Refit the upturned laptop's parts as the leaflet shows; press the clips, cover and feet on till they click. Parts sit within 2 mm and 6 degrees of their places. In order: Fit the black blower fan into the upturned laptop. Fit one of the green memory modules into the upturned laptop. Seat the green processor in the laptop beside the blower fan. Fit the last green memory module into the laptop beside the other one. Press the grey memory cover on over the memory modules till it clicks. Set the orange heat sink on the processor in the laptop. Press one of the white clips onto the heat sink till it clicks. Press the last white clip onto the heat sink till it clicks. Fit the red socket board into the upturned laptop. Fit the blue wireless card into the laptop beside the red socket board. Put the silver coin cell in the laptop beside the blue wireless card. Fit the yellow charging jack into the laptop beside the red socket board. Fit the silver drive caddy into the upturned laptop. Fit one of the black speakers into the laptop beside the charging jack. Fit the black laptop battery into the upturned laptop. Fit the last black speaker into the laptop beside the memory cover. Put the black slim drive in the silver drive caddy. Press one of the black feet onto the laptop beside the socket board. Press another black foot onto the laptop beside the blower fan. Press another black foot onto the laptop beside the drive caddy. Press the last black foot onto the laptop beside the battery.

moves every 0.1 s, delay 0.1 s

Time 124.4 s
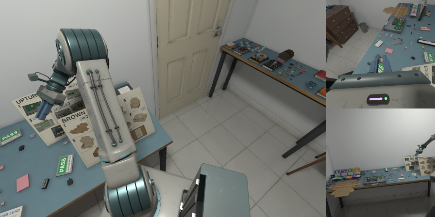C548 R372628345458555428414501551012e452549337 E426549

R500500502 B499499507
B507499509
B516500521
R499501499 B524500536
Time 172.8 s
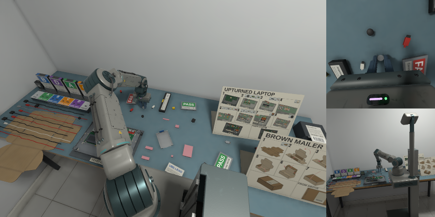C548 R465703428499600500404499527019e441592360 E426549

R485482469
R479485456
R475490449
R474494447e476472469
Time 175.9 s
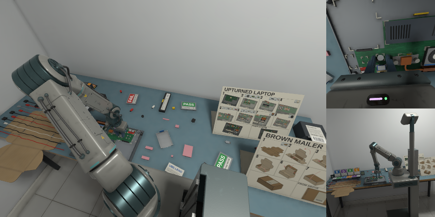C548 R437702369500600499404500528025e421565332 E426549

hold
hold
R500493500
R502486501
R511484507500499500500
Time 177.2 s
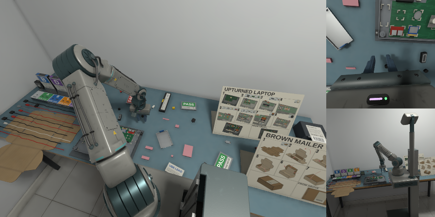C548 R474693395500600499401500510032e442567348 E426549

R551500536501491500500e533517525
R550501536500492500500
R551503536500492499500
R551506536501492499500
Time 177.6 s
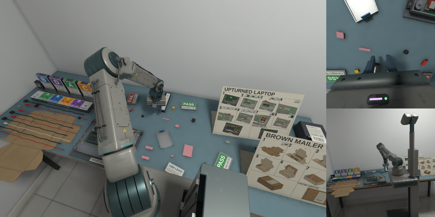C548 R496693411500600499400500497032e457575359 E426549

R549507535501493500500
R545509532501495500500
R539512527501496500500
R526512518
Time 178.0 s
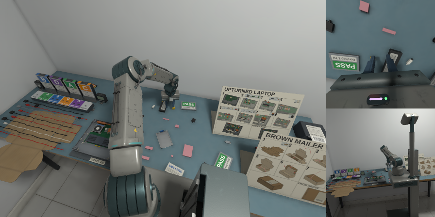C548 R515698425499600499401499488032e473588367 E426549

R514511510500499500500
R504506505
hold
hold
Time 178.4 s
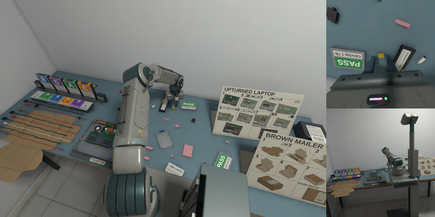C548 R519701428499600499401499487032e477593368 E426549

hold
R500500499
hold
hold
hold
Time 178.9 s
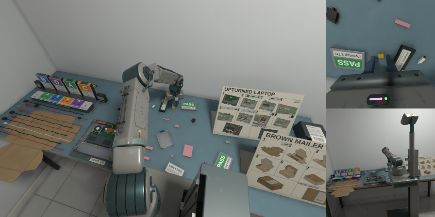C548 R519701428499600499401499488032e477593368 E426549

R500506501
R499512501501500500500
R499514500
R499510500
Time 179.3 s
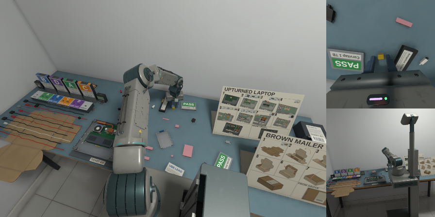C548 R519705428499600500401499488032e477595369 E426549

R500505500
hold
hold
R500500500500500500481
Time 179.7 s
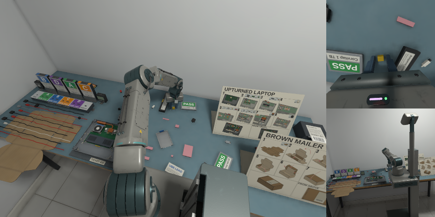C548 R519706428499600500401499488032e478596369 E426549

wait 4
R500500500500500500494
hold
hold
R500492500
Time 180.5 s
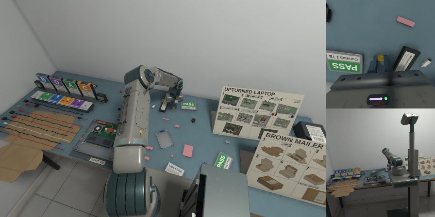C548 R519706428499600500401499488017e478596369 E426549

R499484499
R494479494500498500500e489482495
R486480487500496500500
R473483478500491500500
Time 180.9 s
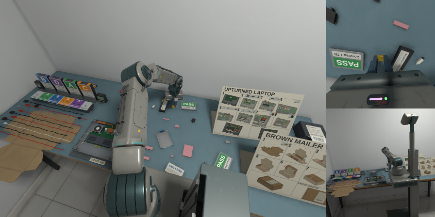C548 R516698425499600500401499485017e474589367 E426549

R462487468499486500500
R456490463499482500500
R455493461499478500500
R456495461500476500500
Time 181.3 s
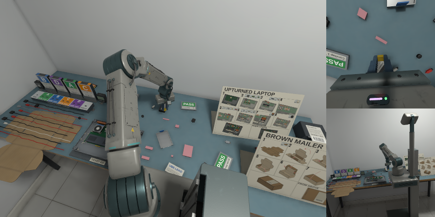C548 R498694410499600500409499459017e463573359 E426549

R455497461500475500500
R455499461499474500500e481476479
R455500461499474500500
R454501461499474500500
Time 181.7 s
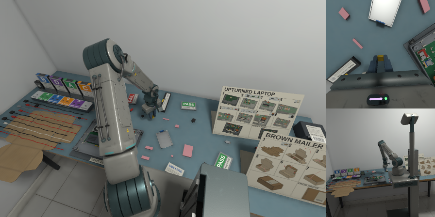C548 R479693393500600500431500428017e456561350 E426549

R454501461500475500500
R455503461500477500500
R456504462500479500500
R460505466499483500500
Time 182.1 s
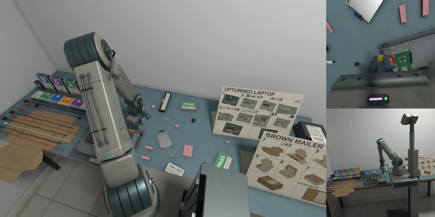C548 R459694376500600500461500408017e450554342 E426549

R466505471499488500500
R477507480500493500500
R487507489500497500500
R495504495
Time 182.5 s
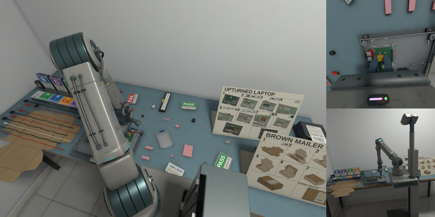C548 R449697367501600499472500404017e445554340 E426549

R498501499
hold
hold
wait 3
R501505500500499500500
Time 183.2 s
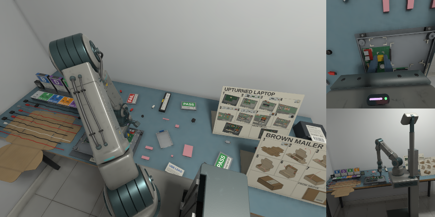C548 R448697367500600499472499404017e445554340 E426549

R501510500
R501511500
R500508500501500501500
R500504500
